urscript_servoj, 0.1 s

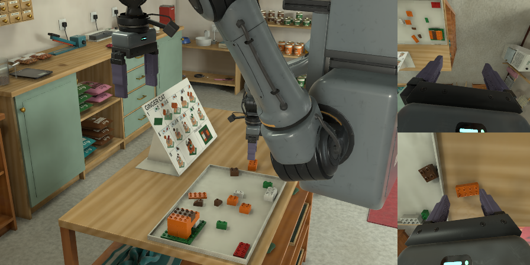R joints 96 59 -125 76 -62 10 -93, 492 -508 68, 0 0 -100, 36 -93 -1, 70. L joints 162 23 -138 96 -81 60 139, 440 230 533, 0 0 -100, 0 100 0, 94. Torso joints 776. Base. Camera -202 997 831, 49 -78 -38, -85 -53 0
servoj([1.6749, 1.0356, -2.1794, 1.3331, -1.0771, 0.1744, -1.6200]) # right
rq_move(64) # right
servoj([2.8205, 0.4000, -2.4124, 1.6732, -1.4100, 1.0556, 2.4212]) # left
rq_move(0) # left
set_torso([0.776])
set_base([0.000, 0.000, 0.0000])

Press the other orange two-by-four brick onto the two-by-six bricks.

servoj([1.6325, 1.0258, -2.1804, 1.2888, -1.0382, 0.1762, -1.6155]) # right
set_base([0.000, 0.000, -0.0002])
